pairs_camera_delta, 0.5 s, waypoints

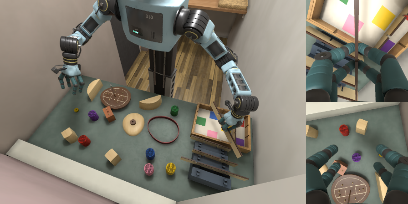R -426 -71 788, -21 86 47, -88 -38 29, 63, tips 19 -40 131, 19 40 131, -19 40 131, -19 -40 131. L 393 131 806, 3 57 82, 98 -18 9, 0, tips 19 6 130, 19 -8 130, -19 -8 130, -19 6 130. Base. Camera 1769, -3 -57 -82

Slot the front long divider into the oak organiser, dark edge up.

R: position x=+0 y=+0 z=+0 grip=+1 thumb thumb_x=+0 thumb_y=+0 thumb_z=+0 index index_x=+0 index_y=+0 index_z=+0 middle middle_x=+0 middle_y=+0 middle_z=+0 ring ring_x=+0 ring_y=+0 ring_z=+0 | L: position x=+46 y=-65 z=+71 rotation rx=+1.1 ry=-25.1 rz=-41.0 thumb thumb_x=+0 thumb_y=-24 thumb_z=-15 index index_x=+0 index_y=+37 index_z=-30 middle middle_x=+0 middle_y=+37 middle_z=-29 ring ring_x=+0 ring_y=-35 ring_z=-28 | base forward=+0 left=+0 turn_left=+0.0
